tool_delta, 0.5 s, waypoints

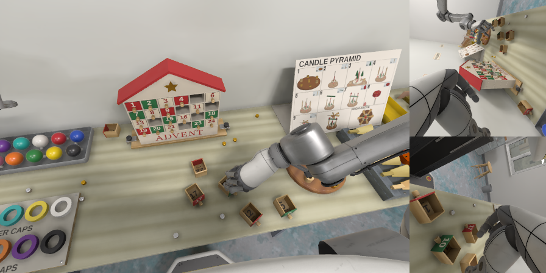R 92 551 264, -38 82 42, -72 3 -70, 38, tips 13 13 134, 16 88 135, 6 47 80, -11 44 71. L -478 318 329, -2 72 69, -100 3 -6, 34, tips 13 -16 134, 16 -85 136, 7 -47 80, -11 -43 71. Base. Camera 659, 0 80 60, 100 0 0

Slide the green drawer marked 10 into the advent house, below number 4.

R504503498498501502501t500499500i500500500m501501500r500500499 L501500500500500500501t500500500m500500500r500499500 B500500500
